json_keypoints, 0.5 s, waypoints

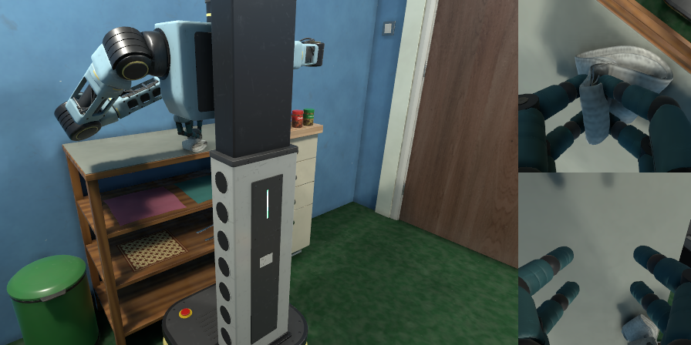R 399 -292 929, 0 0 -100, -100 0 0, 50, tips 19 -34 131, 19 33 132, -19 32 131, -19 -33 132. L 313 -40 854, 23 -37 -90, -47 77 -43, 3, tips 18 1 128, 19 -18 129, -19 -18 129, -19 0 128. Base. Camera -754 505 1147, 73 -59 -35, -62 -78 1
{"right": {"points": [398.9, -292.5, 1049.0, 434.2, -292.0, 929.0, 363.8, -291.8, 929.0], "thumb": [18.6, -34.1, 131.2], "index": [18.6, 32.5, 131.5], "middle": [-18.6, 32.4, 131.3], "ring": [-18.6, -32.5, 131.6]}, "left": {"points": [286.3, 4.0, 962.6, 308.0, -31.5, 849.5, 318.6, -48.9, 859.2], "thumb": [18.4, 1.2, 128.2], "index": [18.6, -17.7, 129.3], "middle": [-18.6, -17.5, 129.2], "ring": [-18.6, 0.1, 127.7]}, "base": [0.0, 0.0, 0.000]}

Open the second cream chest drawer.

{"right": {"points": [399.0, -292.6, 1048.9, 438.8, -292.1, 928.9, 359.2, -291.8, 928.9], "thumb": [18.6, -38.0, 130.9], "index": [18.6, 38.5, 131.1], "middle": [-18.6, 38.3, 130.9], "ring": [-18.6, -38.5, 131.2]}, "left": {"points": [297.0, -14.2, 966.1, 313.5, -41.1, 848.2, 334.6, -75.7, 867.5], "thumb": [18.3, 21.0, 130.9], "index": [18.6, -19.8, 131.2], "middle": [-18.6, -20.5, 131.2], "ring": [-18.6, 20.3, 131.7]}, "base": [0.0, -0.2, 0.000]}
